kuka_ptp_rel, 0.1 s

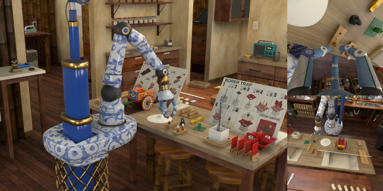R joints -17 10 -40 136 -11 32 76, 344 -165 77, 0 -24 -97, 2 -97 23, 27, tips 0 -22 146, 18 10 146, -19 11 146. Torso joints 493. Base. Camera -1076 -1417 751, 67 69 -28, 72 -70 1

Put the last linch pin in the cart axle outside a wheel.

PTP_REL {A1 0.39, A2 1.07, A3 0.41, A4 0.18, A5 0.81, A6 -1.07, A7 -0.34}
GRIP(26.4)
